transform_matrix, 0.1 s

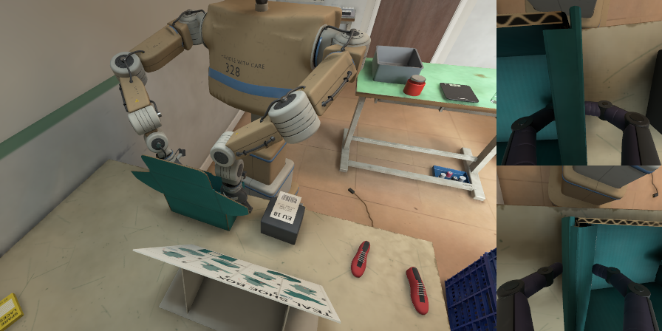R 398 -112 42, -3 21 -98, -18 96 22, 38, tips 0 -30 141, 0 25 142. L 364 98 15, -4 0 -100, -16 99 0, 4, tips 0 10 130, 0 -11 129. Base. Camera 745 413 735, -59 -40 -70, -53 85 -3
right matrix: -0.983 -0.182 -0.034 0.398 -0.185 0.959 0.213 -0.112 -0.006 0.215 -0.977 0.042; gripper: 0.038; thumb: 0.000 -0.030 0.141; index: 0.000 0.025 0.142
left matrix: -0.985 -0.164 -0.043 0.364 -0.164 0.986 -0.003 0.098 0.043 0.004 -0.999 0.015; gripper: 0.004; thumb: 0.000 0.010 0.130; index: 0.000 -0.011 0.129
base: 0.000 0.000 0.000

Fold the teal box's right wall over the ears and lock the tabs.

right matrix: -0.983 -0.179 -0.042 0.398 -0.184 0.961 0.206 -0.111 0.004 0.210 -0.978 0.040; gripper: 0.035; thumb: 0.000 -0.027 0.140; index: 0.000 0.024 0.142
left matrix: -0.985 -0.166 -0.050 0.363 -0.166 0.986 -0.001 0.099 0.050 0.007 -0.999 0.008; gripper: 0.000; thumb: 0.000 0.002 0.125; index: 0.000 0.002 0.122
